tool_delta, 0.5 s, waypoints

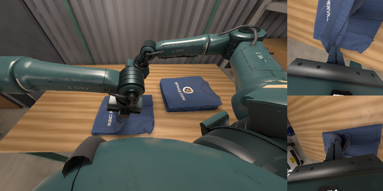R -76 356 420, -46 88 12, 89 46 7, 3. L -89 357 210, -29 95 14, 96 28 5, 3. Base. Head -26 49. Camera 1322, 0 75 66, 100 0 0

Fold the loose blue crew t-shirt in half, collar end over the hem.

R494558523527500499497 L493552533517500500503 B500500500
